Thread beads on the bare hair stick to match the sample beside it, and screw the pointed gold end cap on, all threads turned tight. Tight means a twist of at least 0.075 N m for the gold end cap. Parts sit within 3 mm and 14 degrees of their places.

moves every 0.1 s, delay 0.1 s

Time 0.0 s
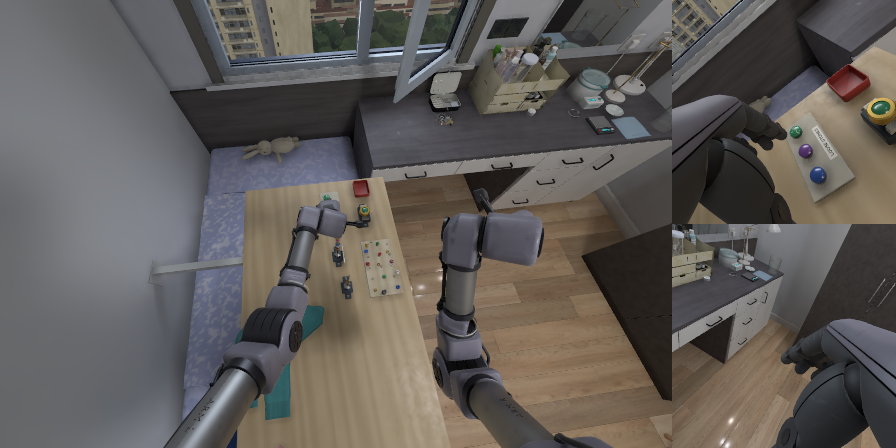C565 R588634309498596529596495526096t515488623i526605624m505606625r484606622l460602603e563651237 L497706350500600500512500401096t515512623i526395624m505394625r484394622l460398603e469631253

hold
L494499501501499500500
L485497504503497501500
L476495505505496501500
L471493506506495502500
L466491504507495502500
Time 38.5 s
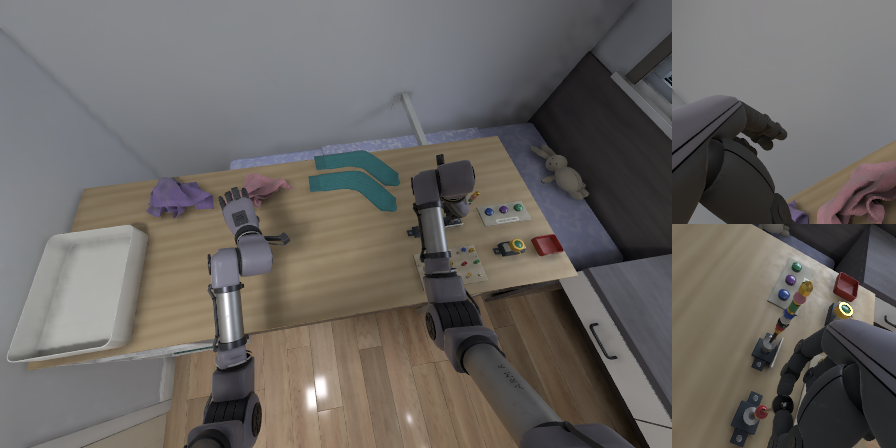C565 R576676348469594517595530506005t515532609i522558609m505545563r488542556l472539551e559646258 L432667342470582549531557424096t515512623i526395624m505394625r484394622l460398603e447656218

R500515499513504504500t503507496r500501499l500501500
R500521499508503502500
R500526500
R500528500
R500525500
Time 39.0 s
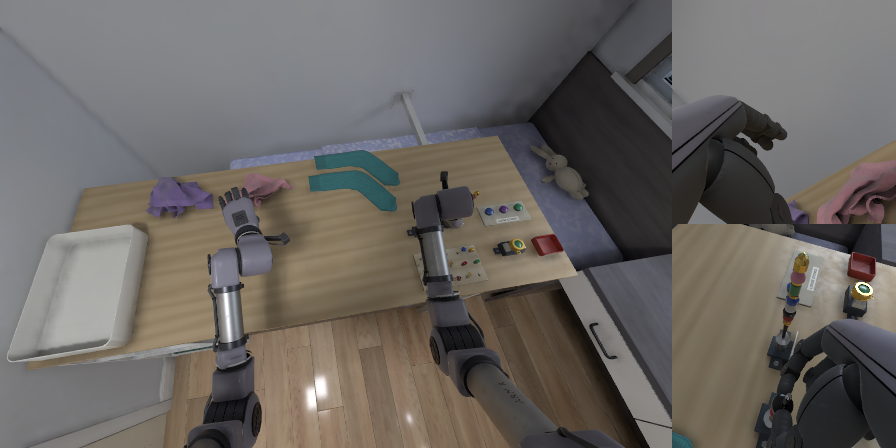C565 R576685349466588533594534506005t516532608i522558609m505545563r488543555l472540551e560650250 L432667342470582549531557424096t515512623i526395624m505394625r484394622l460398603e447656218

R500519500
R500511500
hold
hold
hold
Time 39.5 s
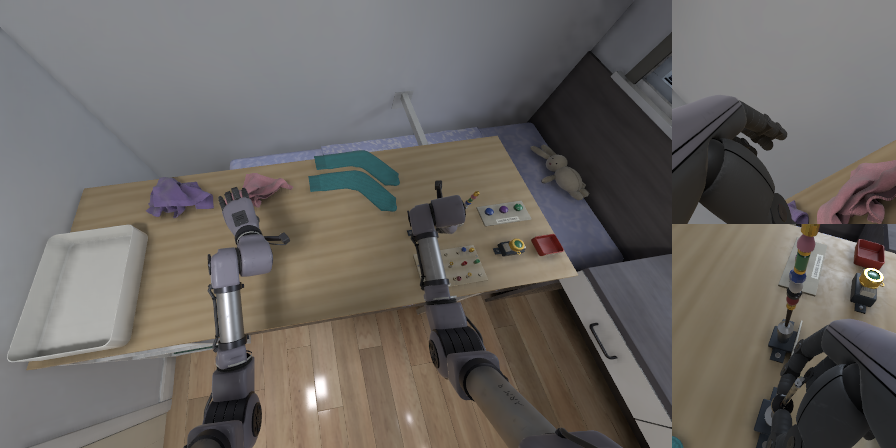C565 R576692348466588533594534506005t516532608i522558609m505545563r488543555l472540551e560650249 L432667342470582549531557424096t515512623i526395624m505394625r484394622l460398603e447656218

Rt502507498i500497501
Rt500500506i500507510m500500501r500499501
Rt500482515i502526517m500499505r500498503l500499501
Rt498467515i504540513m500499508r500497506l500499504
Rt499462508i503535504m500501507r500498507l500499505
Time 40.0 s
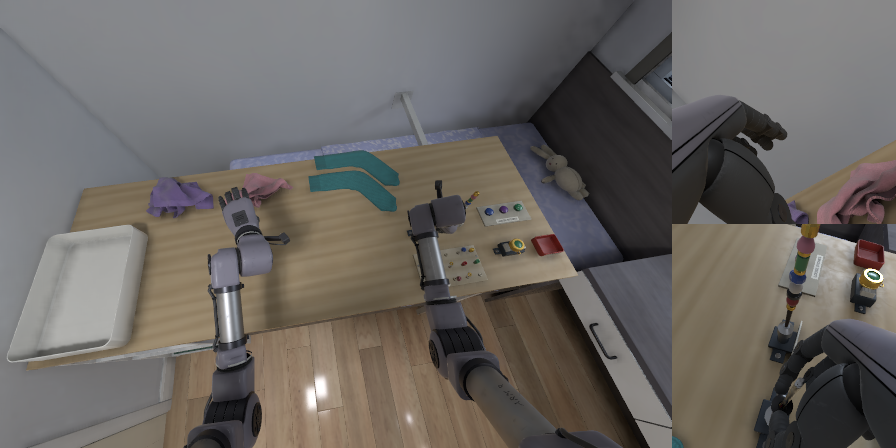C565 R576692348466588533594534506023t516522620i523576625m505544566r488542558l472540552e560650249 L432667342470582549531557424096t515512623i526395624m505394625r484394622l460398603e447656218

Rt501476501i502518498m500500506r500498507l500500505
Rt501488498i501507498m500499504r500500505l500499504
Rt500494498l500499503
Rm500500501l500499502
hold
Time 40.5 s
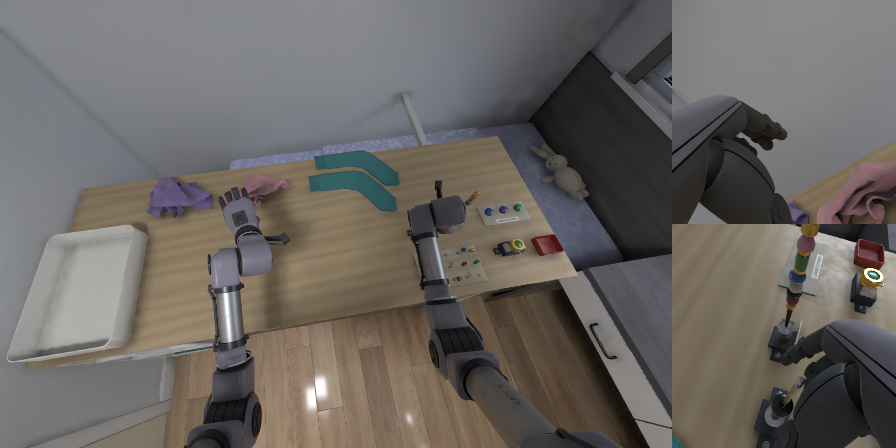C565 R576692348466588533594534506070t515489623i526604625m505543574r489540566l473538559e560650249 L432667342470582549531557424096t515512623i526395624m505394625r484394622l460398603e447656218

Rt500499500
hold
R500500499t500508502i500495501
R502500493t500512502i499492501
R505500486t500513501i499490501
R508501476502499500500t500512500i499490500
R510503468503499499500t500510500i499490500
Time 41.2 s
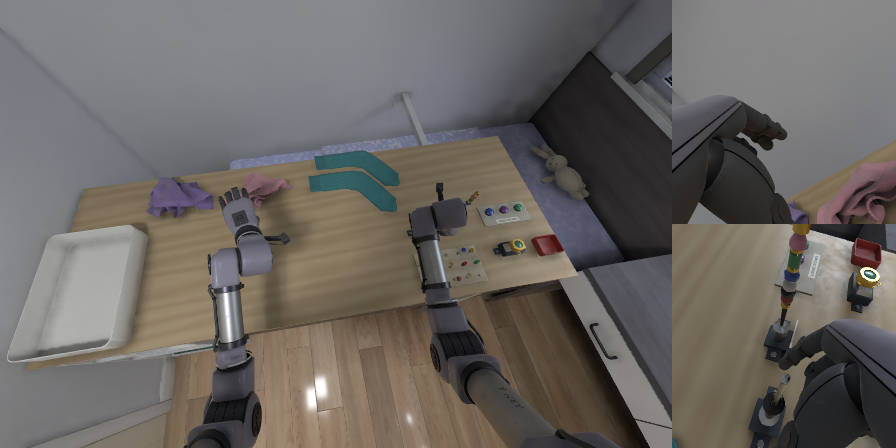C565 R577692345466588533594534506054t515500625i525595626m505544574r489540566l473538559e562652244 L432667342470582549531557424096t515512623i526395624m505394625r484394622l460398603e447656218

R513506459505499497500t500510500i499490500
R515509454507499496500t500510500i499490500
R516511451508499496500t500511500i499489500
R516511451509499495500t500509500i499489500
R516511452510499495500t500508500i499489500
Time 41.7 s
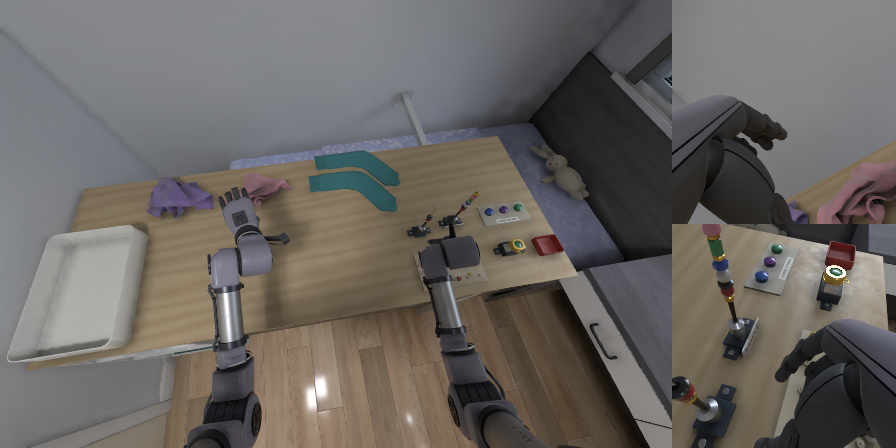C565 R584696323471586542596527511029t515516625i523578626m505544574r489540566l473538559e571656214 L432667342470582549531557424096t515512623i526395624m505394625r484394622l460398603e447656218

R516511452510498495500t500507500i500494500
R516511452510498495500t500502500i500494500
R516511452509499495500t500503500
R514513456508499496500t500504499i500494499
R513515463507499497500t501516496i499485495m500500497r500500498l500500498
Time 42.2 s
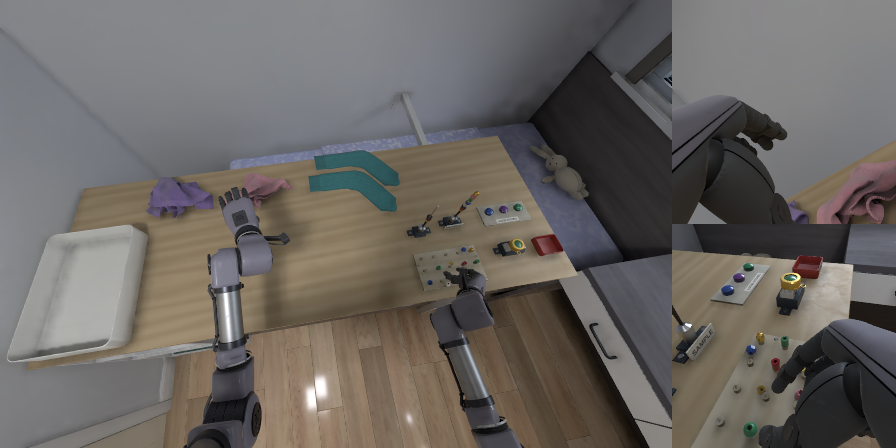C565 R593701299477580556597516517017t515524625i522567626m505544574r489540566l473538559e580648184 L432667342470582549531557424096t515512623i526395624m505394625r484394622l460398603e447656218

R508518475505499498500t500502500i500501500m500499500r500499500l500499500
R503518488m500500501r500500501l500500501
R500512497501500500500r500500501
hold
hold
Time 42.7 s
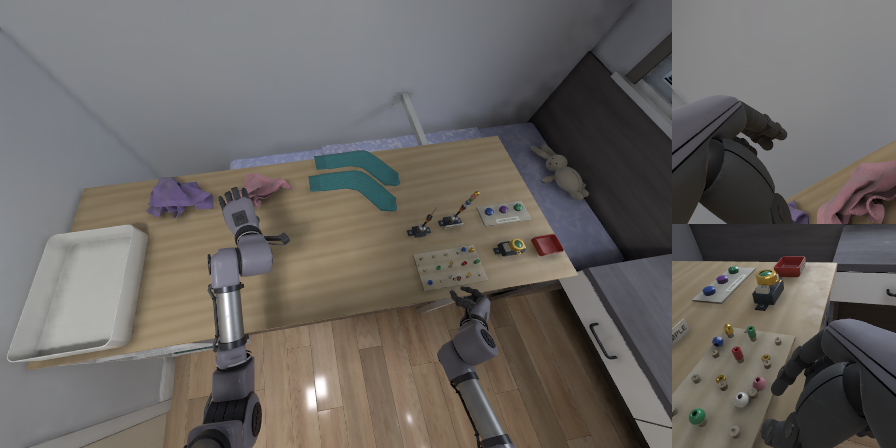C565 R595708290478577560597512519013t515527624i522567626m505544574r489540566l473538560e582645178 L432667342470582549531557424096t515512623i526395624m505394625r484394622l460398603e447656218

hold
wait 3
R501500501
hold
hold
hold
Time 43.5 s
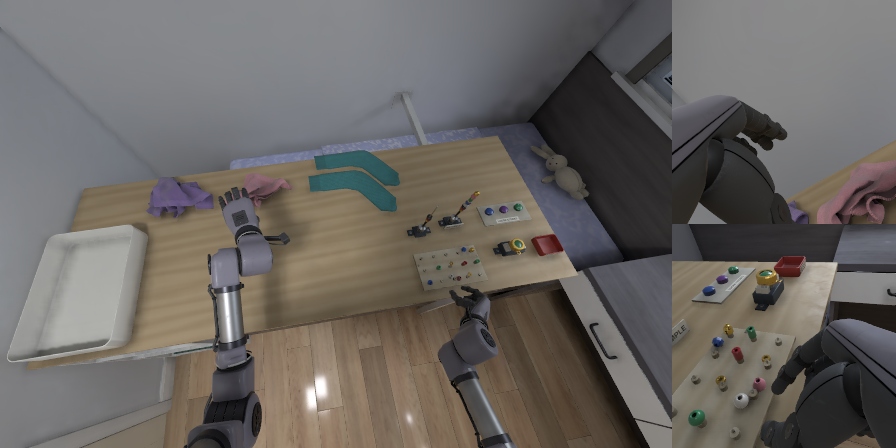C565 R596708290479577560597512519014t515527625i522567626m505544575r489540566l473538560e582645179 L432667342470582549531557424096t515512623i526395624m505394625r484394622l460398603e447656218

R504500505500493500500
R509500511500487500500
R513499514500483499500
R512499513500482500500
R512500513500483500500
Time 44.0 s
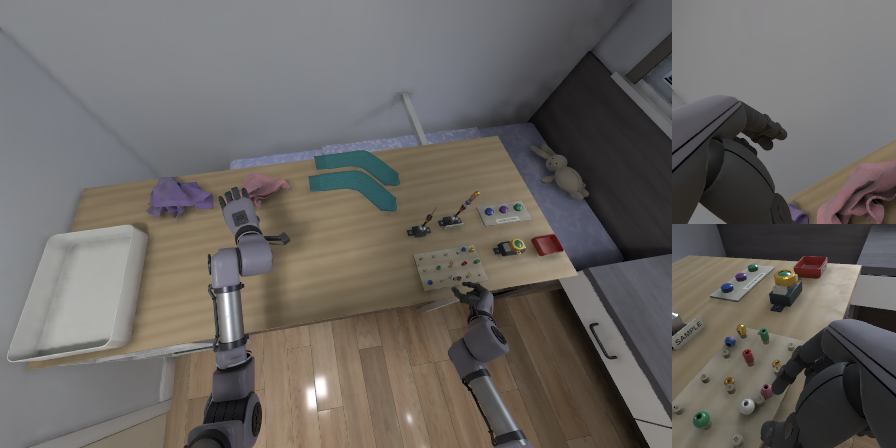C565 R599708294468577555592512537014t515527625i522567626m505544575r489540566l473538560e593642182 L432667342470582549531557424096t515512623i526395624m505394625r484394622l460398603e447656218

R512500513500487500500
R508500509500492500500
hold
hold
hold
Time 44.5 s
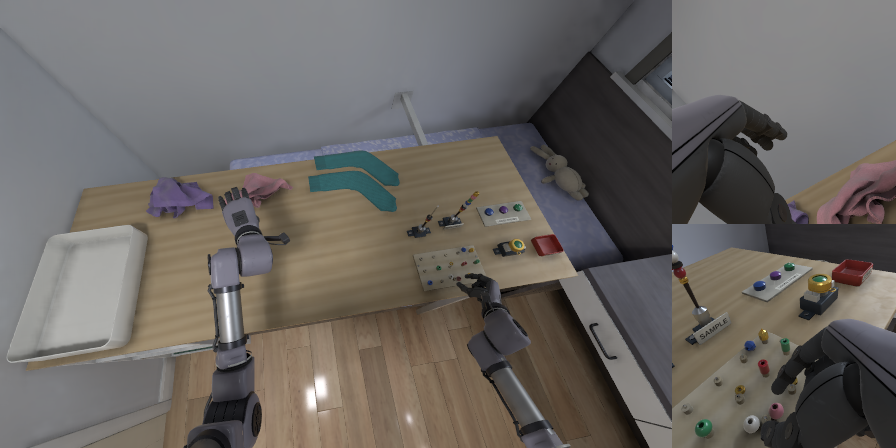C565 R610703294459577549585512552014t515527625i522567626m505544575r489540566l473538560e608634182 L439662338470582549531557424096t515512623i526395624m505394625r484394622l460398603e455650214

hold
hold
R495502505
R491505510
R487510514
R488513513
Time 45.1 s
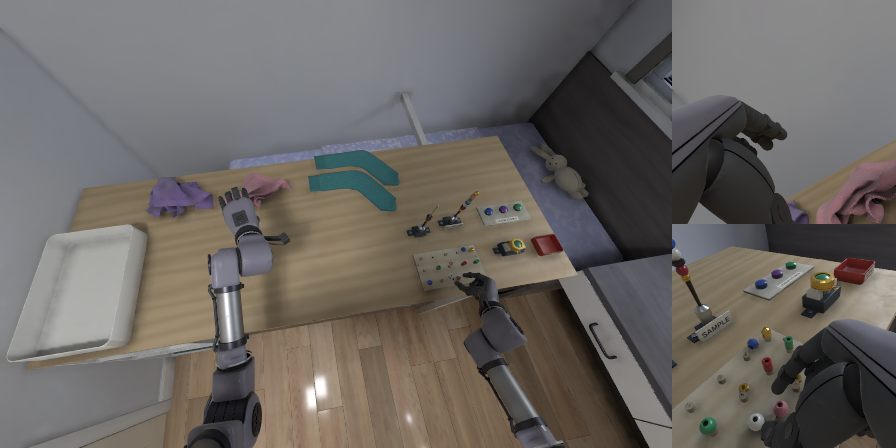C565 R607704297459577549585512551014t515527625i522567626m505544575r489540566l473538560e603638184 L439662338470582549531557424096t515512623i526395624m505394625r484394622l460398603e455650214

R492514510
R497513505
R499511501
R500507500
R500503500
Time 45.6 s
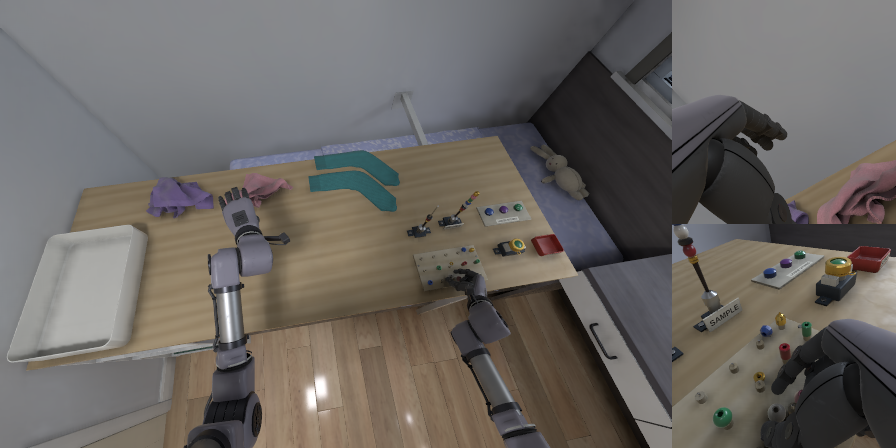C565 R597716304459577549585512551014t515527625i522567626m505544575r489540566l473538560e589647192 L432667342470582549531557424096t515512623i526395624m505394625r484394622l460398603e447656218

hold
hold
hold
R500500499t500505500i500496500
Rt500506500i500495500
Rt500506500i500494500
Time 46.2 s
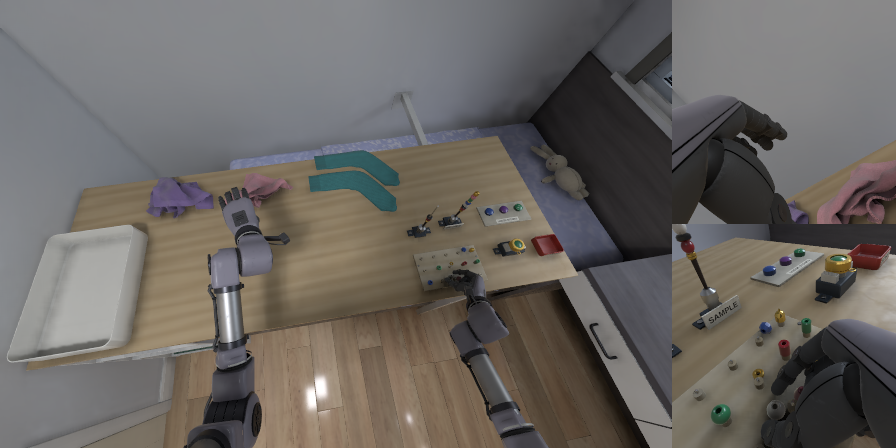C565 R597717304459577549585512551009t515530625i522564626m505544575r489540566l473538560e589647192 L432667342470582549531557424096t515512623i526395624m505394625r484394622l460398603e447656218

Rt500505500i500494500
Rt500505500i500494500
Rt500502499i500497499
Rt501506497i500494497m500500498r500500498l500500498
Rt501511496i499490496m500500497r500500497
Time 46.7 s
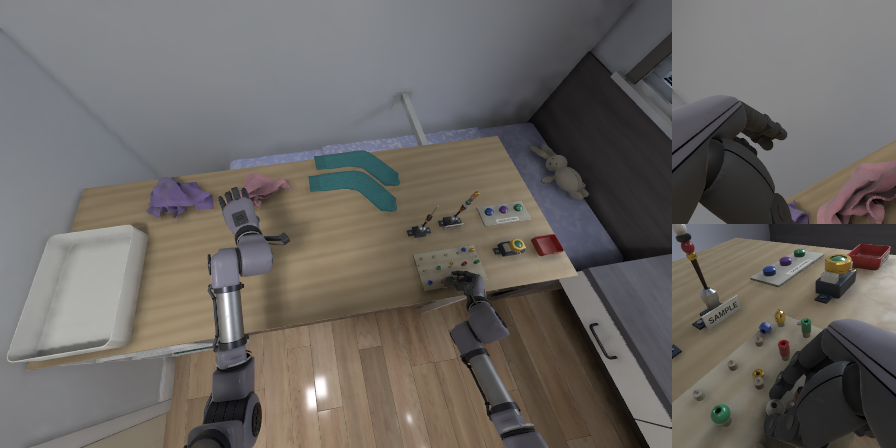C565 R597717304459577549585512551004t515533624i522560626m505544574r489540566l473538559e589647192 L432667342470582549531557424096t515512623i526395624m505394625r484394622l460398603e447656218

Rt501512496i499489496m500500497r500500497l500500497
Rt502511497m500500497r500500497
R500498500m500500497r500500497l500500498
R499494500m500500497r500500497l500500498
R499487500m500500497r500500497l500500498
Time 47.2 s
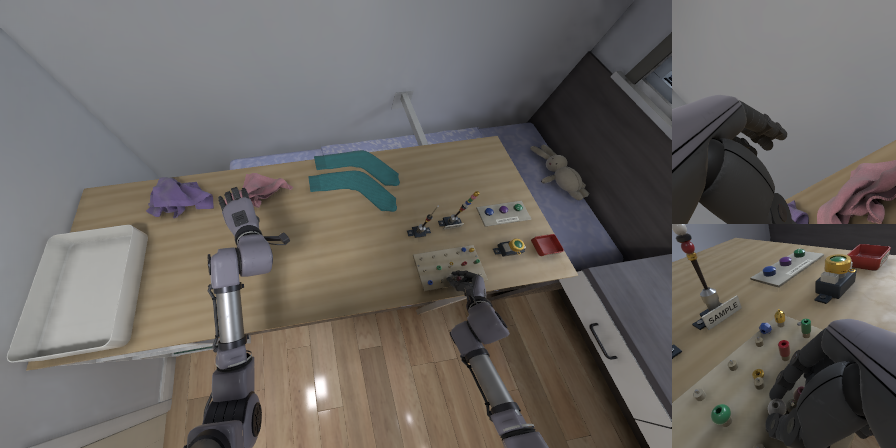C565 R597716304459577549585512551002t514534624i522559625m505544569r489540561l473538556e590647191 L432667342470582549531557424096t515512623i526395624m505394625r484394622l460398603e447656218

R499479501501501500500
R498471504500503500500m500500497r500501497l500501498
R495464510500506500500
R490459518500508500500m500500497l500501498
R487458524500510500500t503510497r500501499l500501498
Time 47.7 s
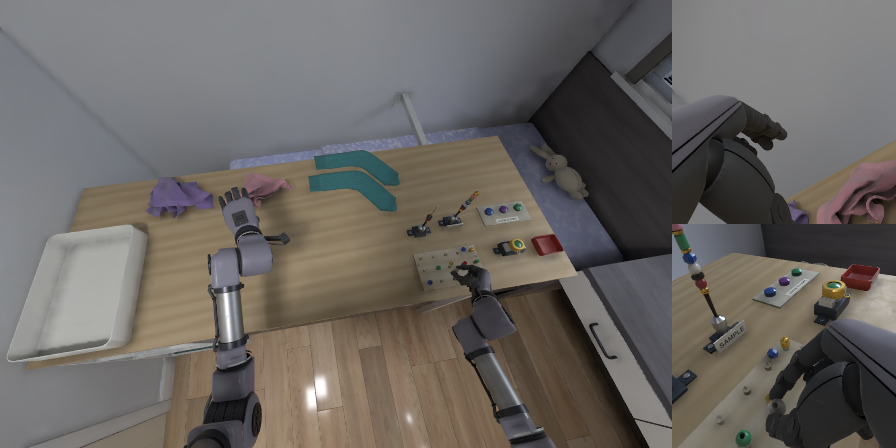C565 R595700308463577552589512545003t514534624i522559625m505544565r488541557l473539553e592646191 L432667342470582549531557424096t515512623i526395624m505394625r484394622l460398603e447656218

R484457528500512500500
R484458529500513500500m500501498r500501499
R484458529500513500500
R484459528500512500500
R483460530500511500500
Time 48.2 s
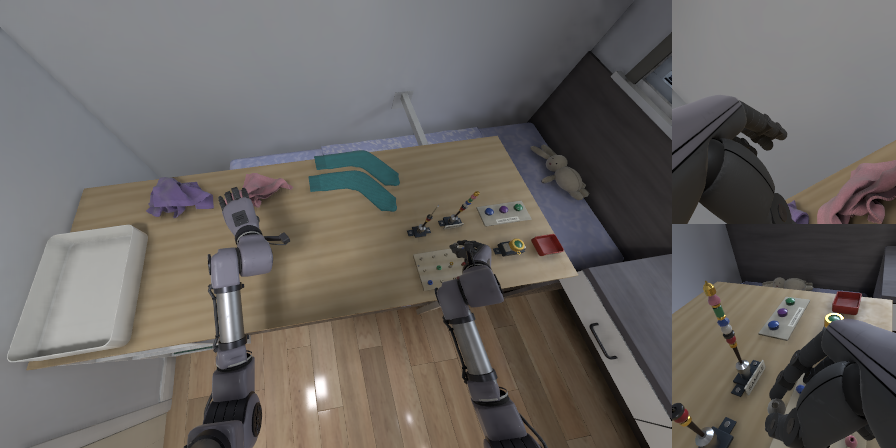C565 R587678322476577559596512524003t515534624i522559625m505545562r488542556l472540551e576655207 L432667342470582549531557424096t515512623i526395624m505394625r484394622l460398603e448656218

R483464532500511500500
R482471535500509500500
R482482535500506500500
R485493531500504500500
R489500524
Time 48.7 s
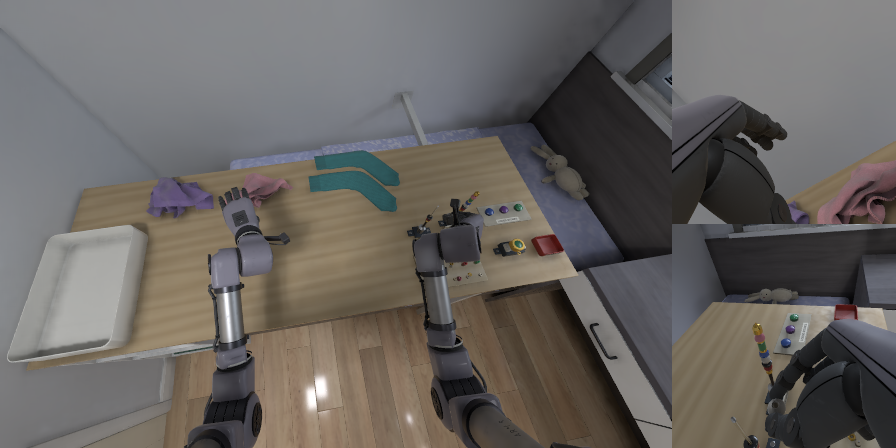C565 R579665339484577562599512510003t515534624i522559625m505545562r488542556l472540551e557656231 L432667342470582549531557424096t515512623i526395624m505394625r484394622l460398603e448656218

R493503514
hold
hold
R501500500
hold
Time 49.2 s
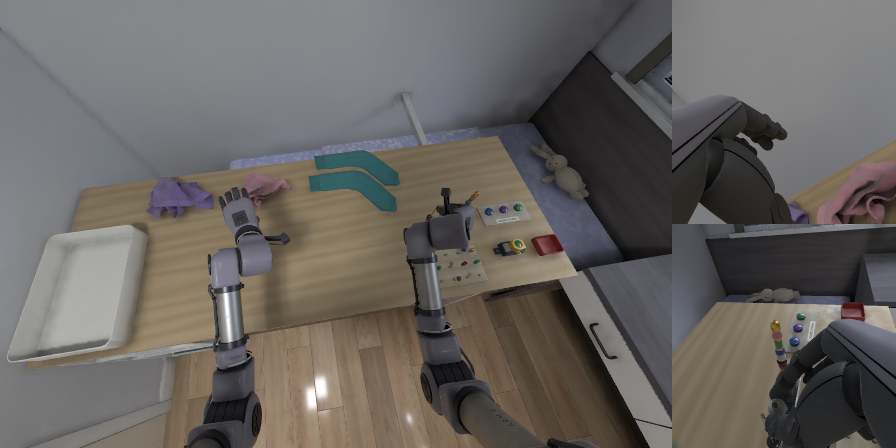C565 R577666343484577562599512510003t515534624i522559625m505545562r488542556l472540551e555655234 L432667342470582549531557424096t515512623i526395624m505394625r484394622l460398603e447656218

R499500502501500500500
R498501505503500501500
R497502507505500502500
R498502508505500501500
R498501506504500501500
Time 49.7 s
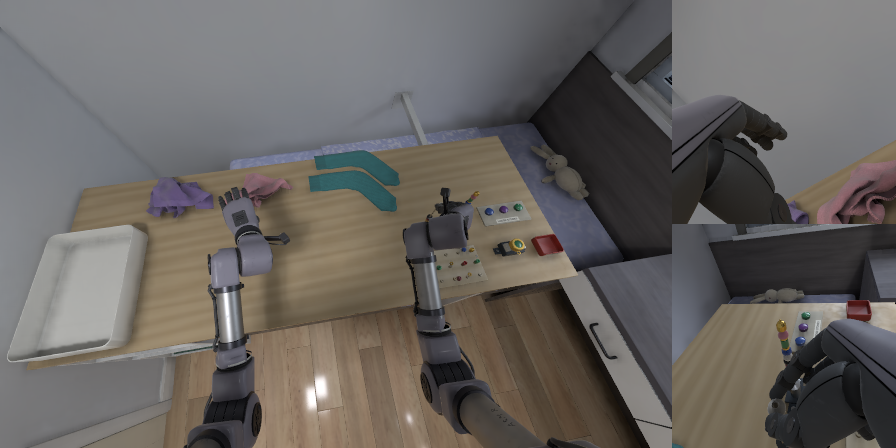C565 R576666346483573566599513511003t515534624i522559625m505545562r488542556l472540551e555655234 L432667342470582549531557424096t515512623i526395624m505394625r484394622l460398603e447656218

R499501505503500501500
R499502503
R500505501501500500500
R500507500
R500509499
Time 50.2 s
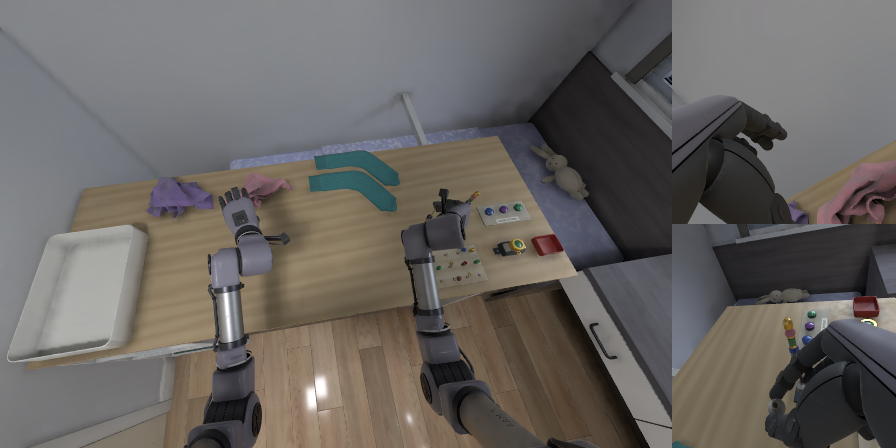C565 R576668347482571569598514511003t515534624i522559625m505545562r488542556l472540551e555655234 L432667342470582549531557424096t515512623i526395624m505394625r484394622l460398603e447656218

R500514500
R500522500
R500527500
R500530500
R500528500
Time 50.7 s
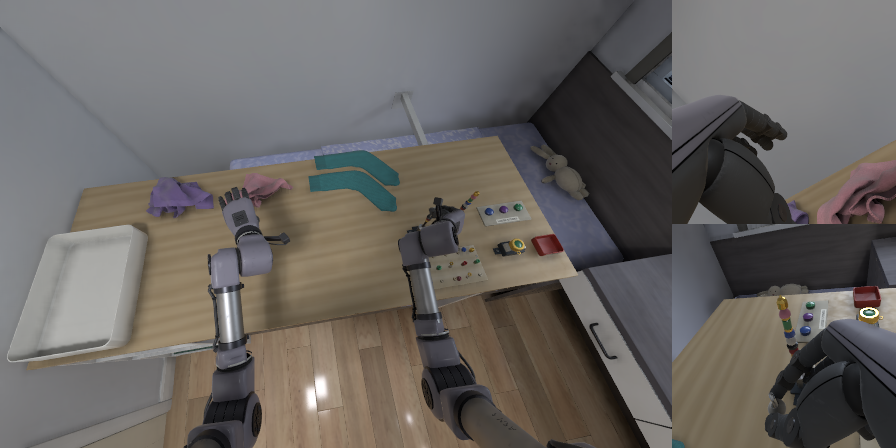C565 R576679347482571568598514511003t515534624i522559625m505545562r488542556l472540551e555656231 L432667342470582549531557424096t515512623i526395624m505394625r484394622l460398603e447656218

R500524500t504511497r500501500l500501499
R500516501
hold
hold
hold
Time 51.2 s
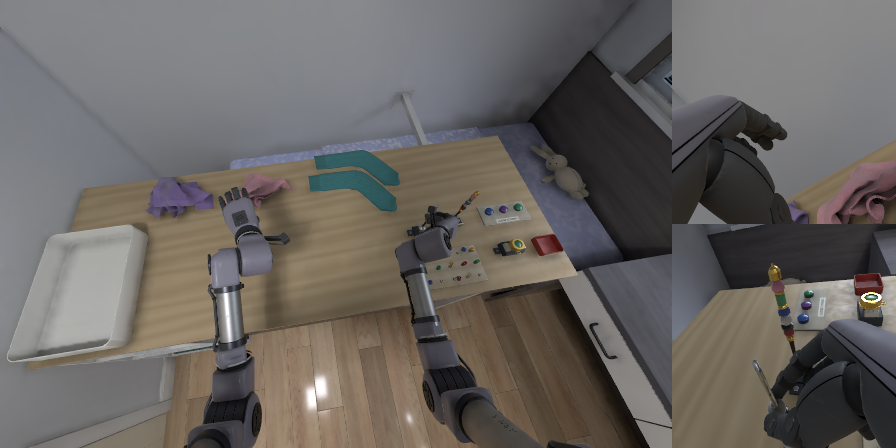C565 R576687347482571568598514511003t516534624i522559625m505545562r488543556l472541551e556656230 L432667342470582549531557424096t515512623i526395624m505394625r484394622l460398603e447656218

Rt502509497i499492497
Rt501498501i500505502m500500502
Rt500481503i502523503m500499506r500499503l500499502
Rt499464501i504540500r500499505l500499504
Rt499459498m500499508r500497507l500499504
Ri502520497m500500507r500498507l501498506
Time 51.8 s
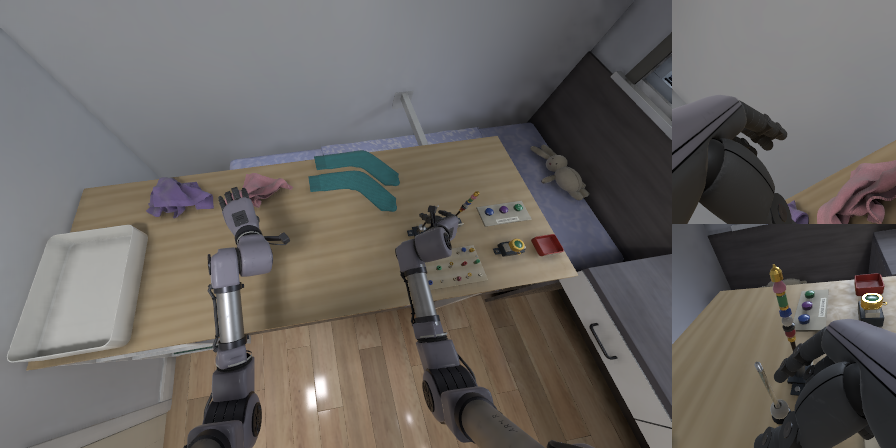C565 R576686348482571569598514511053t515502626i525595627m505544569r488541561l472539554e556656230 L432667342470582549531557424096t515512623i526395624m505394625r484394622l460398603e447656218

Rt500486497i501509498l501498506
Rr500500503l500499504
Ri500502499
hold
R501500496t501503501i500497501
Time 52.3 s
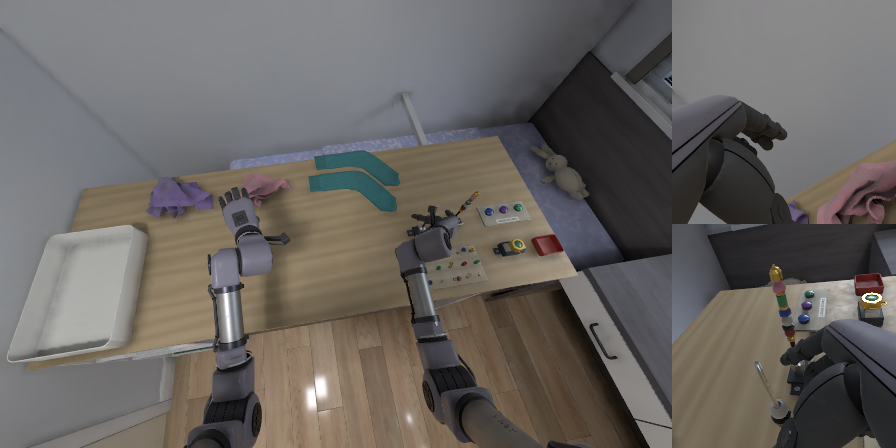C565 R576686347482571568598514511070t515488623i526602626m505544574r489540566l473538560e556656230 L432667342470582549531557424096t515512623i526395624m505394625r484394622l460398603e447656218

R504500489t500507501i499496500
R510502482497496499500t500510501i499494499
R517505478492488497500t500510500i499491499
R522507482488481495500t500510498i499491496
R524509489486477492500t500510493i499490492
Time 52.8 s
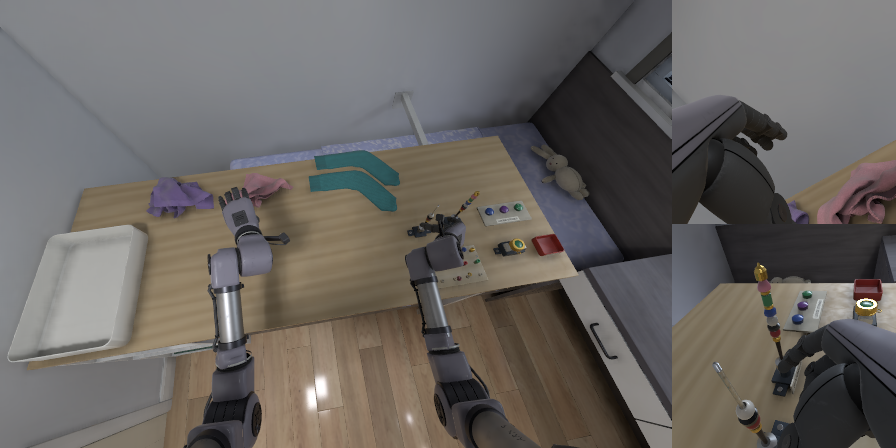C565 R582689339476578558596512524051t515501624i524590625m505544574r489540566l473538560e565656223 L432667342470582549531557424096t515512623i526395624m505394625r484394622l460398603e447656218

R523510495485475490500t500511489i499490489
R522510498485474489500t500510486i499491488
R520509499486474488500t500510490i499491492
R519508499488474486500t500510495i499491496
R518508498489474485500t500510499i499491499
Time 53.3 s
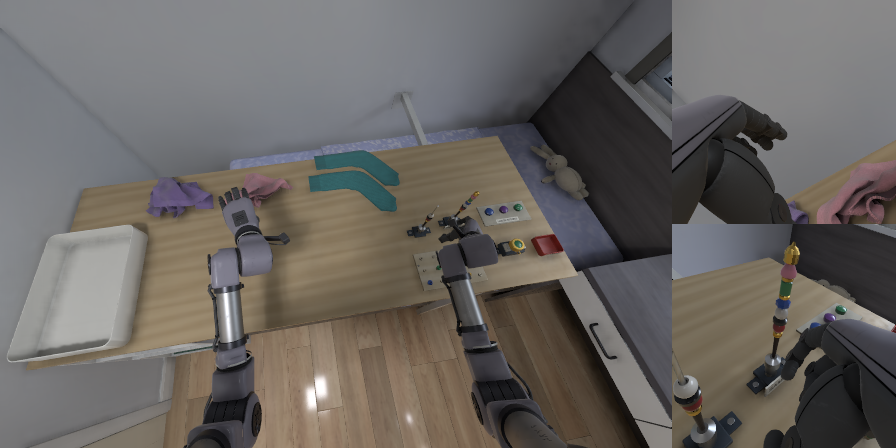C565 R593694336475594525577504563025t515518608i523573610m505544574r489540566l473538560e581653226 L432667342470582549531557424096t515512623i526395624m505394625r484394622l460398603e447656218

R518508498490474484500t501507499i500494498m500500499r500500499l500500499
R518509498492474484500t500499500i500499500m500499500r500499500l500499500
R517508498494475483500t500501500i500499500r500499500
R517509498495475482500i500499501m500500501r500500501l500500501
R516509498497475482500t500501499i500498499r500501500
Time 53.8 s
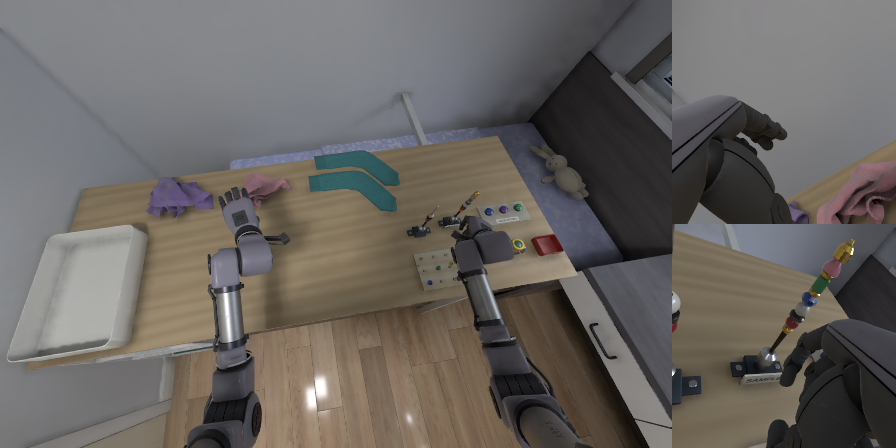C565 R603699334498600504541497591016t516524608i523568609m505543574r489539566l473537560e588650228 L432667342470582549531557424096t515512623i526395624m505394625r484394622l460398603e447656218

R517509498499475482500t501510496i499489495m500500498r500501498l500501498
R518510497500474482500t500501500i500500501m500500499r500500499l500500499
R519513496502474482500t500503500i500498500
R519515496504474483500t499496502i500506503m500500501r500500501l500500501
R516518495505477485500r500500501
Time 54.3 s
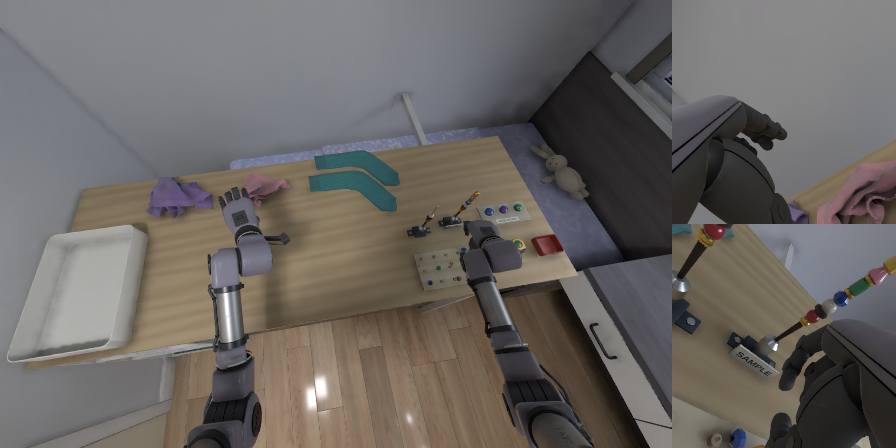C565 R613705333527596512493490599011t516528608i522564609m505543573r489540565l473537559e594648224 L432667342470582549531557424096t515512623i526395624m505394625r484394622l460398603e447656218

R510520495505481487500
R504516497504488491500i500501500
R500509498502494496500
R500501500
hold
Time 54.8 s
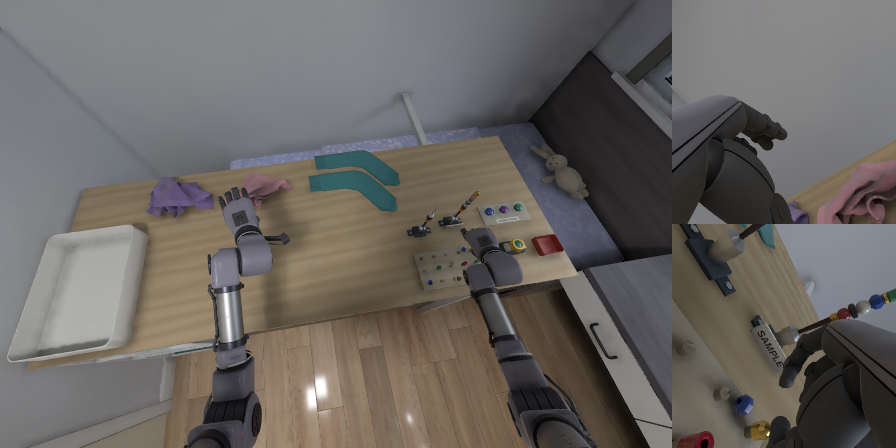C565 R617711332536590523472487595014t515526608i523567610m505543574r489540566l473538559e594648222 L432667342470582549531557424096t515512623i526395624m505394625r484394622l460398603e447656218

hold
R496507499
R492514497
R492518496
R495516497
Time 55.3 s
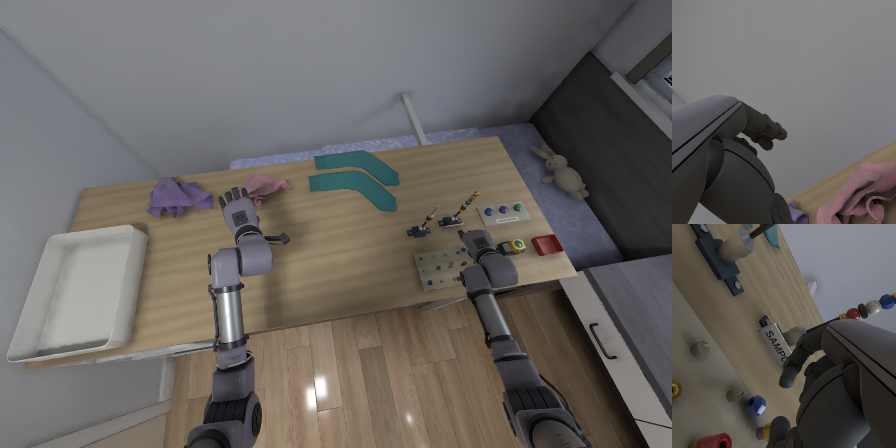C565 R622709327536590523472487595014t515526608i523567610m505543574r489540566l473538559e599644218 L439662338470582549531557424096t515512623i526395624m505394625r484394622l460398603e455650214

R499513499
R500509500
hold
hold
hold
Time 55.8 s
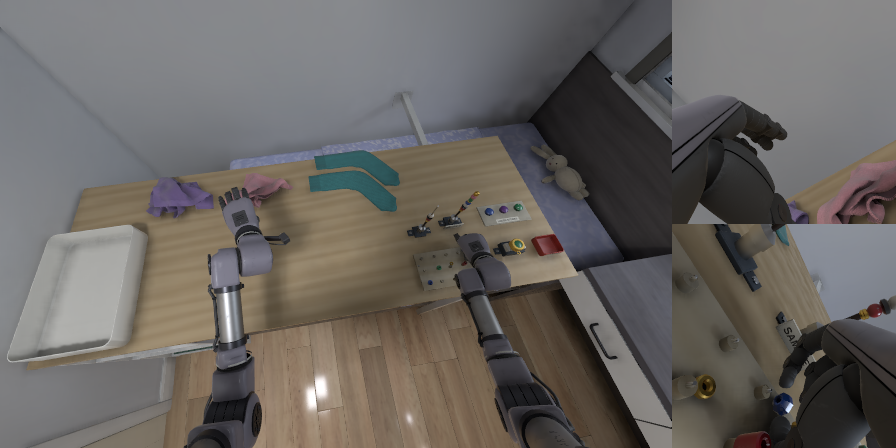C565 R614719331536590523472487595014t515526608i523567610m505543574r489540566l473538559e589651223 L432667342470582549531557424096t515512623i526395624m505394625r484394622l460398603e447656218

R500500499t500504500i499496500
Rt500505500i499495500
R500500499i499495500
Ri499495500
Rt500501500i499495500
Rt500499500i500497500
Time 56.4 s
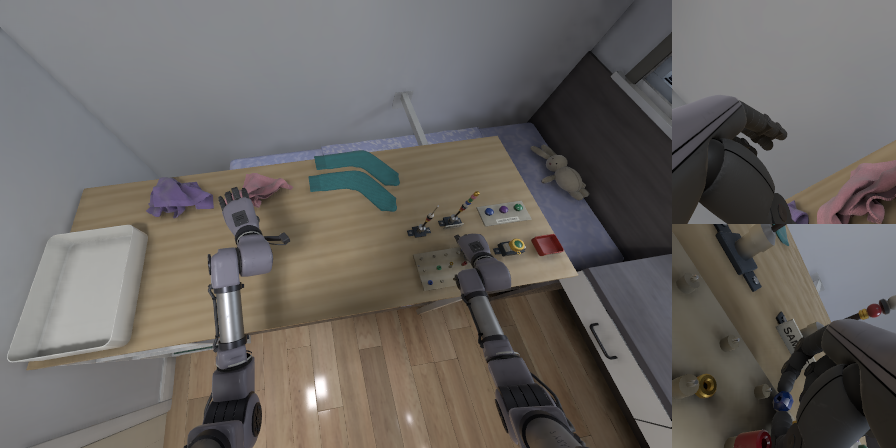C565 R614719331536590523472487595006t515530608i522560610m505543574r489540566l473538559e589651223 L432667342470582549531557424096t515512623i526395624m505394625r484394622l460398603e447656218

Rt501500499i500498498
Rt501503498i500497497m500500497r500500497l500500498
Rt501506497i500496497
Rm500500497r500500497l500500497
R499500499t501507498i500495498m500500497r500500497
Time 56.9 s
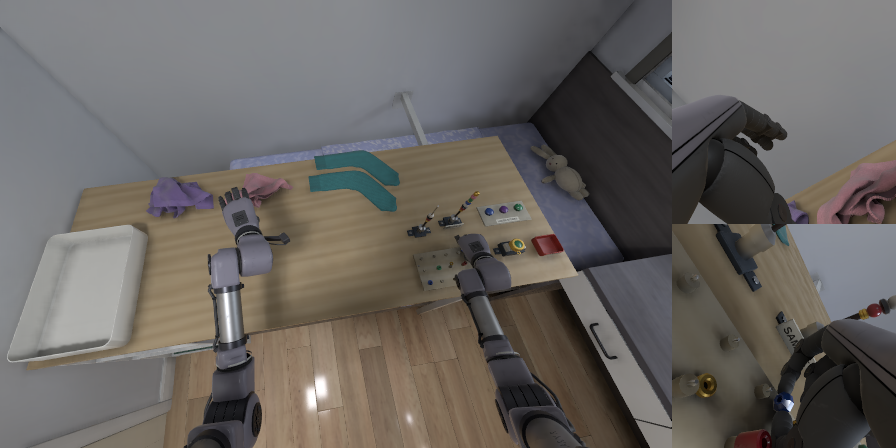C565 R614719331536590523472487595005t515531607i522559608m505543571r489540563l473538557e589651223 L432667342470582549531557424096t515512623i526395624m505394625r484394622l460398603e447656218

Rm500500497r500500497l500500498
Rm500500497r500500497l500500498
Ri500494498m500500497r500501497l500500498
Rm500500497l500501498
Rm500500497r500501497l500501498
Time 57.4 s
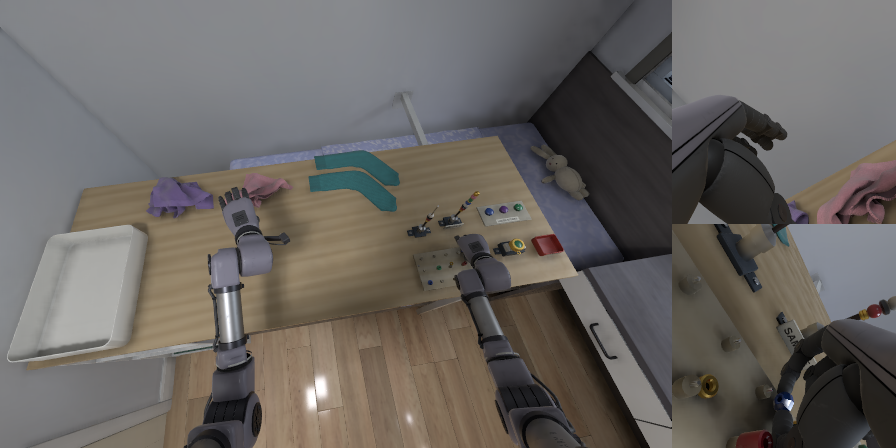C565 R614719330536590523472487595005t515531608i522558609m505543566r488541558l473538554e589651222 L432667342470582549531557424096t515512623i526395624m505394625r484394622l460398603e447656218

R500498500
R500493500m500501498r500501498l500501498
R500486500499502501500
R499478501498505504500
R496472503497511509500
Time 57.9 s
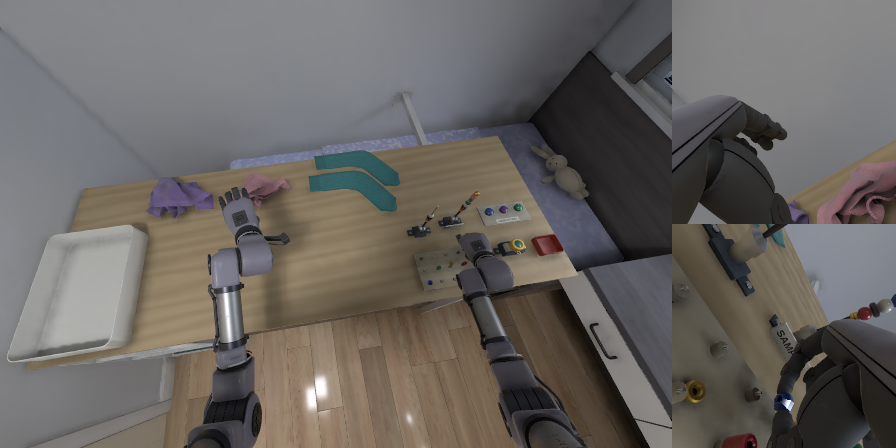C565 R613714330535591521476488596005t515531608i522558609m505544563r488542556l472539551e591650221 L432667342470582549531557424096t515512623i526395624m505394625r484394622l460398603e447656218

R493468505496517515500
R489468506495522520500
R486472507496524522500
R485477507498524522500
R485479507500524522500
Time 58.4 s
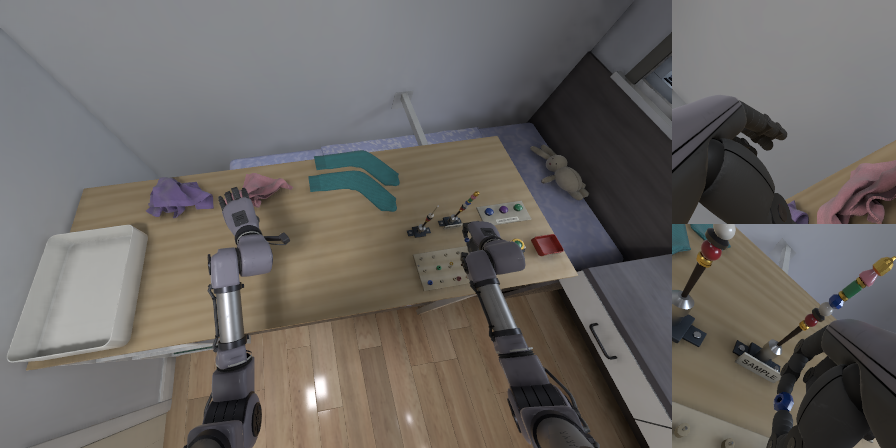C565 R607699333507600507516492598005t515531608i522558609m505544563r488542556l472540551e594648224 L432667342470582549531557424096t515512623i526395624m505394625r484394622l460398603e447656218

R486480506502524522500
R487481505503524522500
R487482505505524521500
R487482505507524520500
R486482505510525520500
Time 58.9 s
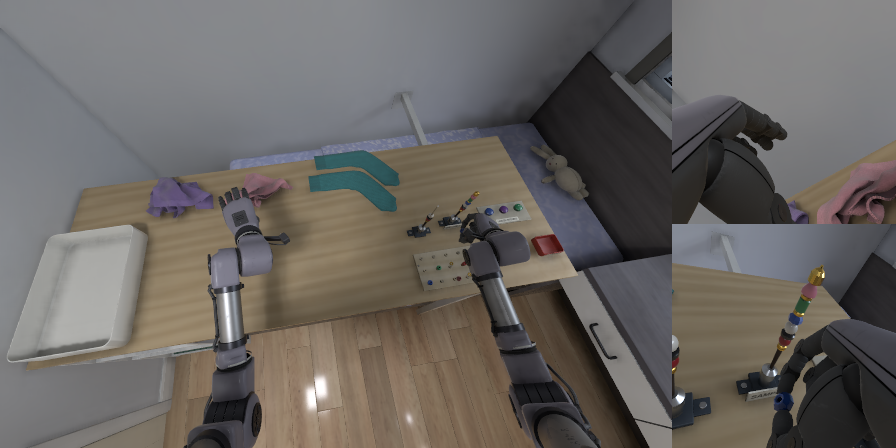C565 R598689336474595519558500582005t515531608i522558609m505544563r488542556l472540551e595648224 L432667342470582549531557424096t515512623i526395624m505394625r484394622l460398603e447656218

R486483504511524519500
R485482505513524518500
R485482505514524516500
R484481506516524515500
R483481506517524514500
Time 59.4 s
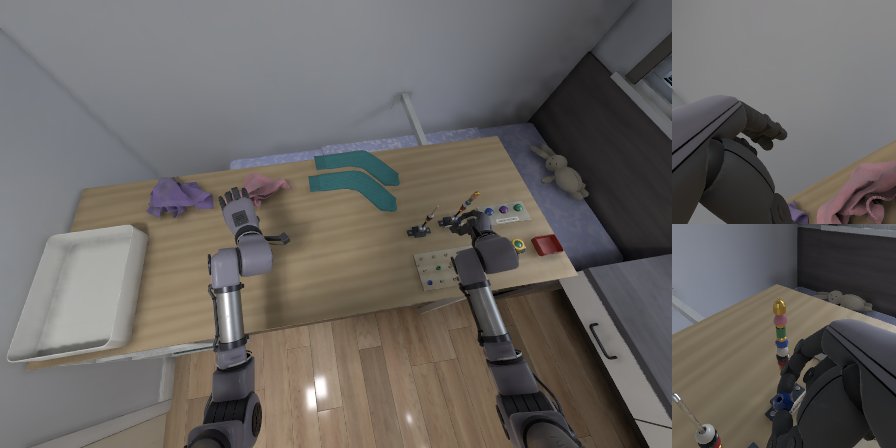C565 R598673336463576554586507551005t515531608i522558609m505544563r488542556l472540551e594646216 L439662338470582549531557424096t515512623i526395624m505394625r484394622l460398603e455650214

R480481507518524513500
R476481509520524511500
R472485512519522509500
R468490514516519506500
R469495514511513504500
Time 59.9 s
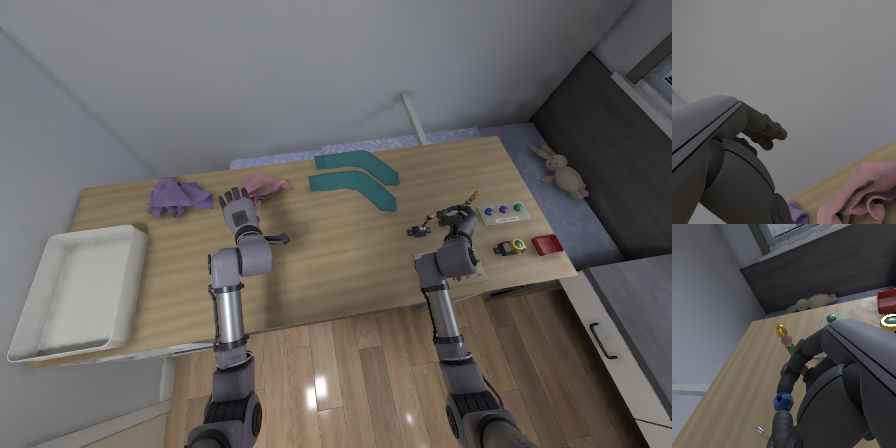C565 R578669346480548586598513516005t515531608i522558609m505544563r488542556l472540551e561657221 L432667342470582549531557424096t515512623i526395624m505394625r484394622l460398603e448656218

R474499512506506502500
R484501508
R494502503
hold
R500500499500500500500
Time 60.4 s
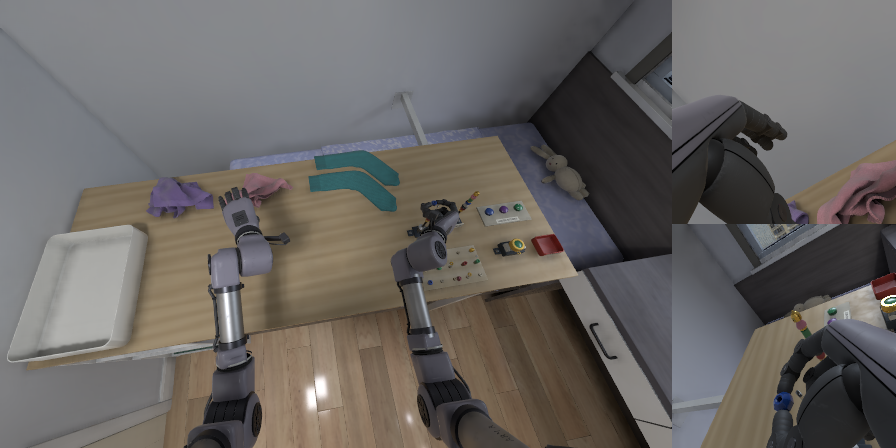C565 R571669350484543589598514512005t515531608i522558609m505544563r488542556l472540551e552657224 L432667342470582549531557424096t515512623i526395624m505394625r484394622l460398603e447656218

R500500500
hold
R503500500
R507501500
R509501501
R509501501
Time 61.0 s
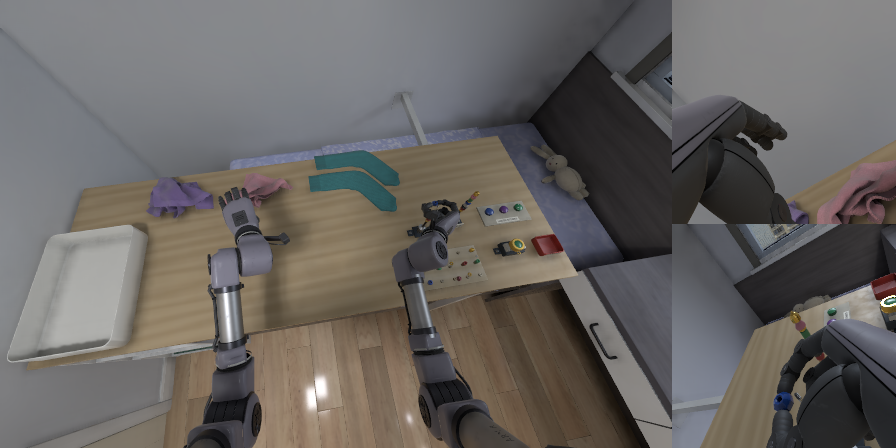C565 R573669350484543589598514511005t515531608i522558609m505544563r488542556l472540551e555657224 L432667342470582549531557424096t515512623i526395624m505394625r484394622l460398603e447656218

R507500501
R506501500
R504502500
R502504500
R500506500
